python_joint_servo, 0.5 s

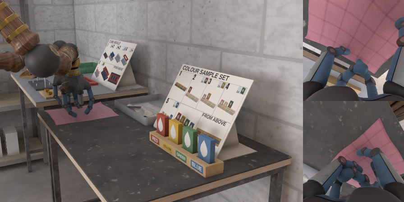R joints 21 39 -96 97 32 -89 -22, 497 102 35, 11 2 -99, -18 98 0, 0, tips 0 24 143, 27 0 179, 0 -23 100, -27 0 179. L joints -88 35 124 118 -25 -90 40, 463 288 34, 10 2 -99, -8 -100 -3, 94, tips 0 139 161, 27 0 179, 0 26 113, -27 0 179. Torso joints 511. Base. Camera 374 -1431 487, 28 92 -26, 96 -30 -1
right.servo_j([0.370, 0.679, -1.682, 1.696, 0.567, -1.559, -0.387])
right.gripper.move(0.000)
right.move_thumb(0.000, 0.024, 0.143)
right.move_index(0.027, 0.000, 0.179)
right.move_middle(0.000, -0.023, 0.100)
right.move_ring(-0.027, 0.000, 0.179)
left.servo_j([-1.529, 0.619, 2.165, 2.063, -0.444, -1.578, 0.703])
left.gripper.move(0.094)
left.move_thumb(0.000, 0.139, 0.161)
left.move_index(0.027, 0.000, 0.179)
left.move_middle(0.000, 0.026, 0.113)
left.move_ring(-0.027, 0.000, 0.179)
torso.move(0.511)
base.move(0.000, 0.000, 0.000)

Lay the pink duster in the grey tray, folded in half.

right.servo_j([0.366, 0.678, -1.695, 1.671, 0.565, -1.531, -0.377])
right.move_thumb(0.000, 0.031, 0.133)
right.move_index(0.026, 0.000, 0.179)
right.move_middle(0.000, -0.024, 0.107)
right.move_ring(-0.028, 0.000, 0.179)
left.servo_j([-1.541, 0.611, 2.180, 2.039, -0.432, -1.555, 0.713])
left.move_thumb(0.000, 0.138, 0.161)
left.move_index(0.028, 0.000, 0.179)
left.move_middle(0.000, 0.026, 0.114)
left.move_ring(-0.028, 0.000, 0.179)
torso.move(0.510)
